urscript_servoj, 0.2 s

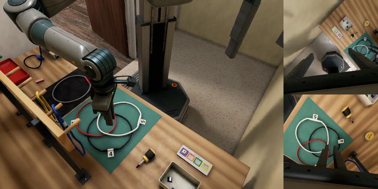R joints 70 62 -80 103 76 -84 -26, 574 -421 150, 3 -4 -100, 92 -39 4, 18. L joints 113 -1 -98 52 -67 97 -127, 696 -54 480, 0 0 -100, 0 -100 0, 128. Torso joints 792. Camera 960 -403 724, -62 17 -76, 28 96 -1
servoj([1.2225, 1.0814, -1.4012, 1.7960, 1.3321, -1.4736, -0.4575]) # right
rq_move(219) # right
servoj([1.9690, -0.0256, -1.7161, 0.9043, -1.1650, 1.6963, -2.2135]) # left
rq_move(0) # left
set_torso([0.792])

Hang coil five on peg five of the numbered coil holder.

servoj([1.1329, 1.0386, -1.4495, 1.7410, 1.2903, -1.3537, -0.5817]) # right
